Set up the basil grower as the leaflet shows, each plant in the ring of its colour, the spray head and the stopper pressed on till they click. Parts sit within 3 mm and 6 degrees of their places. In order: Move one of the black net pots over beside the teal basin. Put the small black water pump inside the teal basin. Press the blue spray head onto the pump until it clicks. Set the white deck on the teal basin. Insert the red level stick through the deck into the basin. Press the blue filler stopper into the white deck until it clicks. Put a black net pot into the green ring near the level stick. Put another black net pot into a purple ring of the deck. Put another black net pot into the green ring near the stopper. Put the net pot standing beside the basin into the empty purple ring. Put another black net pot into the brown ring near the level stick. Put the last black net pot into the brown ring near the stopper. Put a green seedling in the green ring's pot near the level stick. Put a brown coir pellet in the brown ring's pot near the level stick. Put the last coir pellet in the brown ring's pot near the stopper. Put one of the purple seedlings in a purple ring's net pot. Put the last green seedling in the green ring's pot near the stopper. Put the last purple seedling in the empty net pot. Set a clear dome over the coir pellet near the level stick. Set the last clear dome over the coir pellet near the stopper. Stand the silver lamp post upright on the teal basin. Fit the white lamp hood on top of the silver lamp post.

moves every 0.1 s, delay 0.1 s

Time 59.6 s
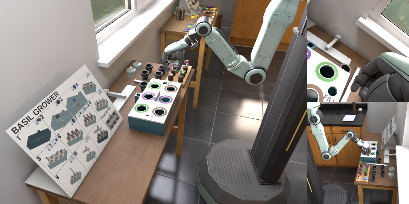C537 R526646515497600499408497538027t520533649i531580650m508580650r487548580e623644496

R522502545501503499500
R522502546501503499500
R522502546501503499500
R522502546501503498500
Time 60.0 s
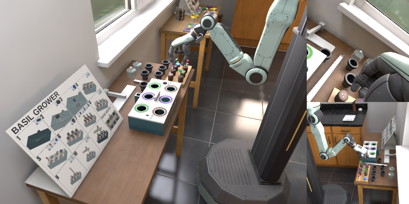C537 R535646533498600499409498542027t520533649i531580650m508580650r487548580e626644497

R521503545501503498500
R521505545
R521507545501502499500
R519509539501503499500
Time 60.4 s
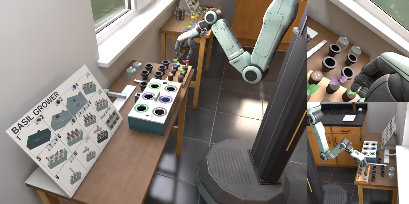C537 R546648556499600499411499545027t520533649i531580650m508580650r487548580e625644500

R515511531501503499500
R509513519
R504512508
R501507502
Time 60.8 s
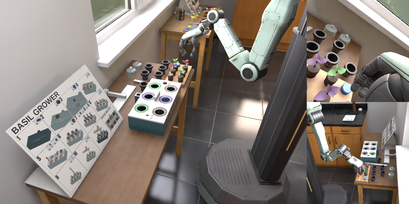C537 R552652569500600500412500548027t520533649i531580650m508580650r487548580e624644503

R500502500
hold
hold
hold
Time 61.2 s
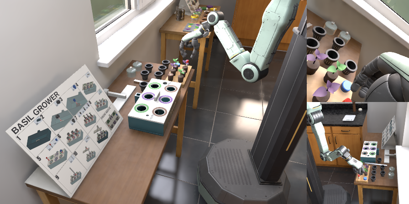C537 R553655570500600500412500548027t520533649i531580650m508580650r487548580e625644502

hold
R499500499
hold
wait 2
R500506500
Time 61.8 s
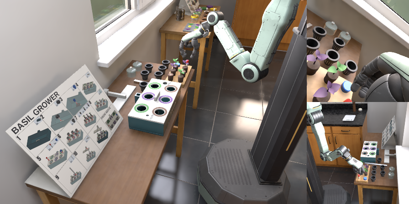C537 R553655570500600500412500548027t520533649i531580650m508580650r487548580e625644502

R500513500
R500517500
R500517500
R500512500
